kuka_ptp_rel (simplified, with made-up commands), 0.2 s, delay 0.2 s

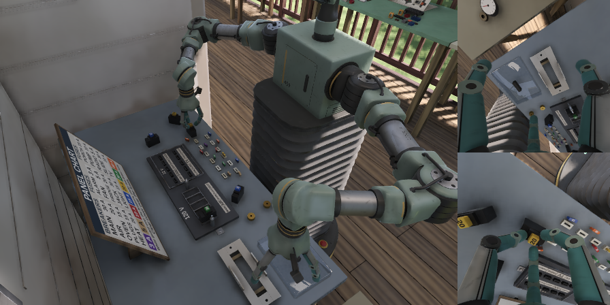R joints 75 65 -94 122 -133 94 116, 385 -318 63, 0 0 -100, -8 100 0, 27, tips 0 -21 147, 19 11 147, -19 10 147. L joints 93 71 -89 99 -126 114 -6, 450 449 199, 0 0 -100, 100 7 0, 142, tips 0 82 147, 71 -41 147, -71 -41 147. Torso joints 387. Base. Camera 726 704 901, -33 -64 -69, -89 46 -1

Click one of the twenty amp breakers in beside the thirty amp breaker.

R: GRIP(2.4)
R: SET_thumb({thumb_x 0.0, thumb_y 4.1, thumb_z 0.0})
R: SET_index({index_x -3.6, index_y -1.4, index_z 0.1})
R: SET_middle({middle_x 1.7, middle_y -1.1, middle_z 0.1})
